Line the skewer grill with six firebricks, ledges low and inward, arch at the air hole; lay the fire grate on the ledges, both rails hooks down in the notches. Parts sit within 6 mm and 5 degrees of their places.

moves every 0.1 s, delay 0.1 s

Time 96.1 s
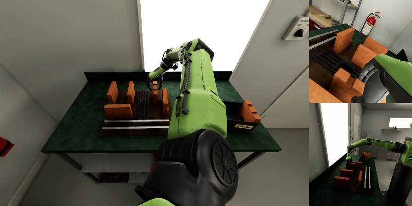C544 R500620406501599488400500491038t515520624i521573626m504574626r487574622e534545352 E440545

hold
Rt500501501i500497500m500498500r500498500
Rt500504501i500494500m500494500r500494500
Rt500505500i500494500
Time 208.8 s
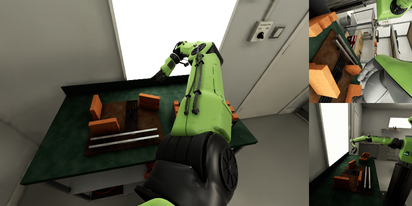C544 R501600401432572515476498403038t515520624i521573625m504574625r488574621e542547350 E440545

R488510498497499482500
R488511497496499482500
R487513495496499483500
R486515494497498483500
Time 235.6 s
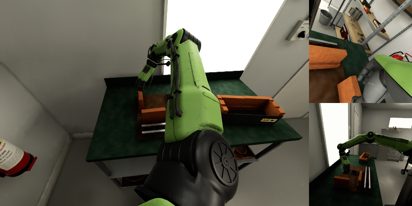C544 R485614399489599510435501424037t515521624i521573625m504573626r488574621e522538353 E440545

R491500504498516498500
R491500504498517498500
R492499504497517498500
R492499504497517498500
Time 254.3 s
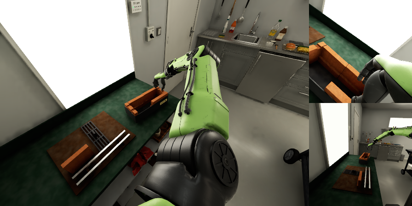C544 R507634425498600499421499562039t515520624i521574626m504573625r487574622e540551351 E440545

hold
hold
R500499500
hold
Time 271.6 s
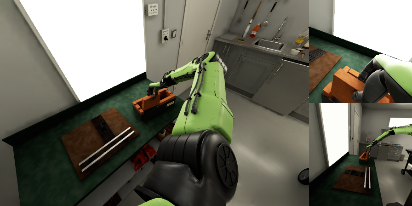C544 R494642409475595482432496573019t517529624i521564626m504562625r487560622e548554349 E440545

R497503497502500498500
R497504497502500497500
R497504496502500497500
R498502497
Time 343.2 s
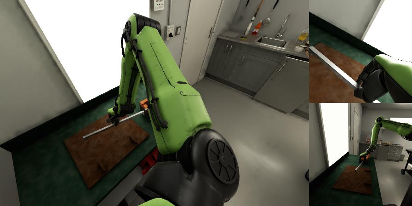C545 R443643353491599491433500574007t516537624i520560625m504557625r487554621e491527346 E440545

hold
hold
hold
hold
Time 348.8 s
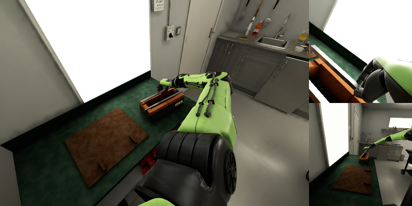C544 R511642424473595518426468559007t516537624i521561626m504557625r487553621e558569342 E440545

hold
hold
R500499499
R500503499e499506501
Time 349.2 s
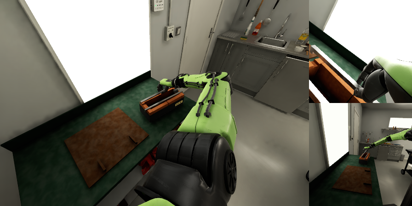C544 R511642424473595518426468559007t516537624i521561626m504557625r487553621e558569342 E440545

R499511499e500513500
R499518500e500519500
R500519501e499521501
R500515501e499518501
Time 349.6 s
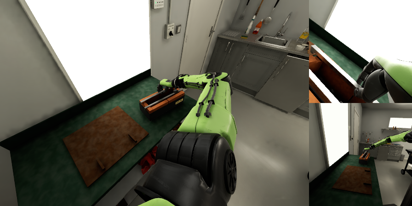C544 R511643424473595518426468559007t516537624i521561626m504557625r487553621e558568342 E440545

R500507500e499510501
Re500504500
hold
hold
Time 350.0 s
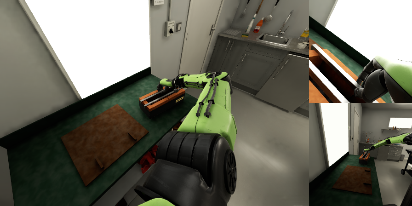C544 R511642424473595518426468559007t516538624i521561626m504557625r487553621e558569342 E440545

hold
Rt499494500i500505500m500505500r500502500
Rt498492500i500504500r500503500
Rt498493499i499504500r500504500
R500501499t499496500i500503500m500503500r500502500
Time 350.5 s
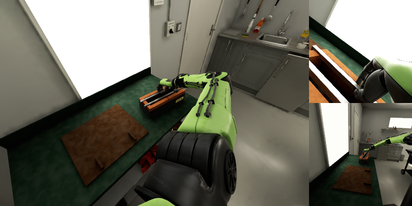C544 R511642424473595518426468559013t516534624i521564626m504560625r487555621e558569342 E440545

Rt500501500i500501500m501500500r500500501
R500501500t500502501i501500500m500499500
Rr500499500
hold
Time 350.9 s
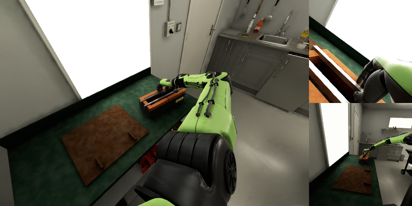C544 R511642424473595518426468559018t515531624i520566626m504562625r487557622e558569342 E440545

Rt500501500
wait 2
R500498500
R500491500e500492500
R500483500e500483500
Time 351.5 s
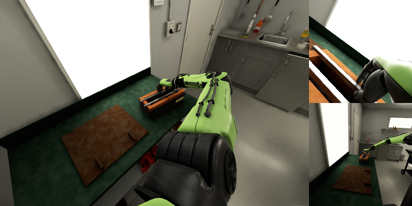C544 R511642424473595518426468559016t515533624i521566626m504561625r487556621e558569342 E440545

R499476499e499478501
R500473498e499475501
R500472499e499475501
R500475499e500477500
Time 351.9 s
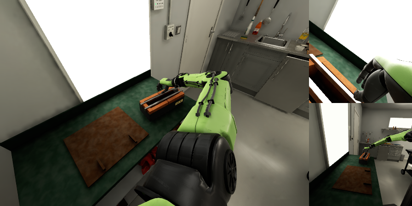C544 R511641425473595518426468559016t515533624i521566626m504561625r487556621e557568343 E440545

R500482498e501481499
R500491498e502489498
hold
R500500500
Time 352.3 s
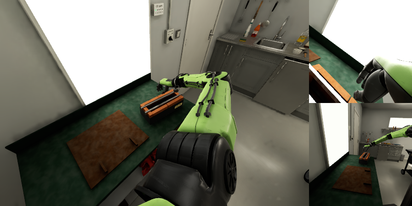C544 R511642424473595518426468559016t515533624i521566626m504561625r487556621e558569342 E440545

hold
hold
R498497495498498501500t500497500i500498499m500503500r500506500
R497495490496494503500t500488500i500507499m500511500r500517500
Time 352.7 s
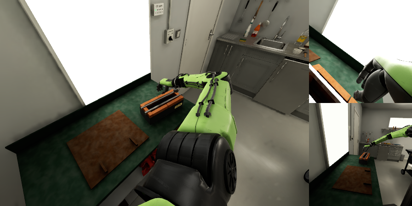C544 R511642424473595518426468559016t515533624i521566626m504561625r487556621e558569342 E440545

R496492485494491504500t500480500i500516500m501515500r500522500
R495490481492489505500t500480500i500518500m501518500r501517501
R496488479490488505500i500512500m500513500r500513500
R497487477490488504500r500508500
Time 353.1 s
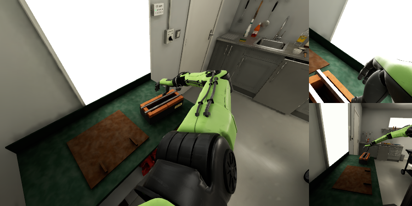C544 R509639418467594506421468552048t515515624i521579625m504576625r487577622e557567343 E440545

R498486477490488504500m500503500
R499485476490488504500
R501485476490488504500
R502484476490488503500
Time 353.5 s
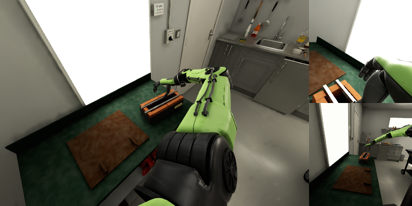C544 R508633408461591486414470542060t515509624i521584625m504584625r487584622e556565344 E440545

R503485479491490503500
R503487483492492502500
R503491487494494501500
R502494491496496501500
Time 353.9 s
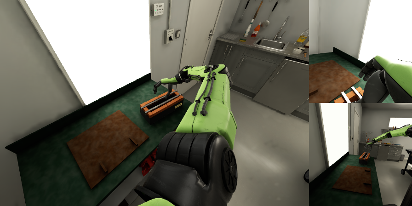C544 R509627398461586468410471532060t515509624i521584625m504584625r487585622e555563345 E440545

R501496495
R500498498499499500500
hold
hold
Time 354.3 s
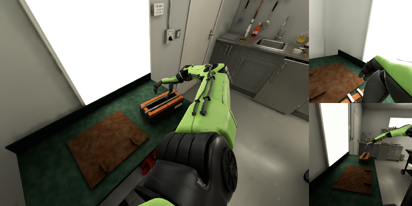C544 R510625396462585463409472529060t515509624i521584625m504584625r487585622e555562345 E440545

hold
hold
hold
hold
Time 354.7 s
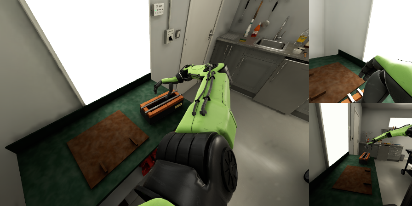C544 R510625396462585463409472529060t515509624i521584625m504584625r487585622e555562345 E440545

hold
hold
hold
hold
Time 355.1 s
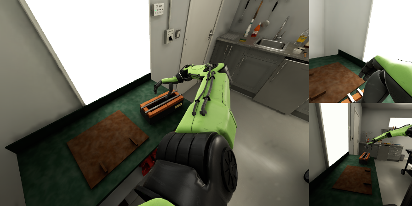C544 R510625396462585463409472529060t515509624i521584625m504584625r487585622e555562345 E440545

done
